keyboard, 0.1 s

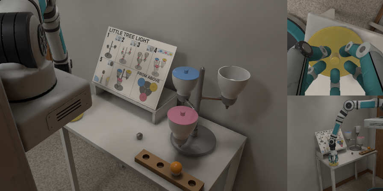R -354 810 1084, 0 100 0, 97 0 25, 33, tips 0 -25 146, 24 -8 146, 14 20 147, -14 19 146, -23 -8 147. Base. Camera 845, 0 55 83, 100 0 0

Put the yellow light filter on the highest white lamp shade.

> f1
